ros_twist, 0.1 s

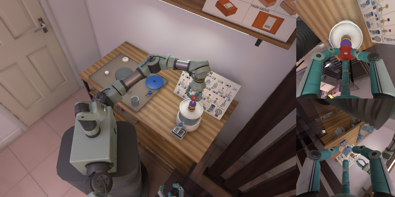R 355 -250 298, -1 77 -64, -1 64 77, 40, tips 0 -28 147, 24 14 147, -24 14 147. L 593 263 303, 0 -5 -100, 72 70 -3, 32, tips 0 23 147, 22 -12 147, -20 -12 147. Base. Camera 254 -421 1268, 4 59 -81, 100 -9 -2

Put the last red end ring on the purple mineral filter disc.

right_twist: {linear: {x: 0.000, y: 0.000, z: 0.000}, angular: {x: 0.00, y: 0.00, z: 0.00}}
right_gripper: {position: 0.040}
right_thumb: {thumb_x: 0.000, thumb_y: 0.000, thumb_z: 0.000}
right_index: {index_x: 0.000, index_y: 0.000, index_z: 0.000}
right_middle: {middle_x: 0.000, middle_y: 0.000, middle_z: 0.000}
left_twist: {linear: {x: 0.000, y: -0.001, z: -0.060}, angular: {x: 0.00, y: 0.00, z: 0.00}}
left_gripper: {position: 0.017}
left_thumb: {thumb_x: 0.000, thumb_y: 0.000, thumb_z: 0.000}
left_index: {index_x: 0.000, index_y: 0.000, index_z: 0.000}
left_middle: {middle_x: 0.000, middle_y: 0.000, middle_z: 0.000}
cmd_vel: {linear: {x: 0.000, y: 0.000}, angular: {z: 0.00}}
